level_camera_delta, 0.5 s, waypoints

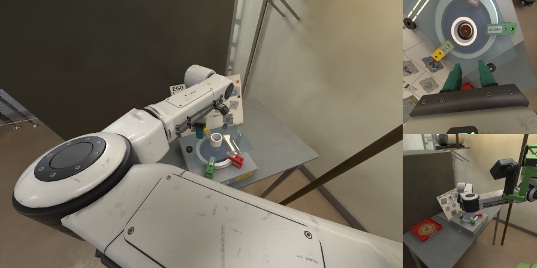R -4 417 385, 0 100 0, -11 0 -99, 40. Base. Camera 1444, 0 75 66, 100 0 0

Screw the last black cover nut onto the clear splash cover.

R588505596500384500500 B500500500
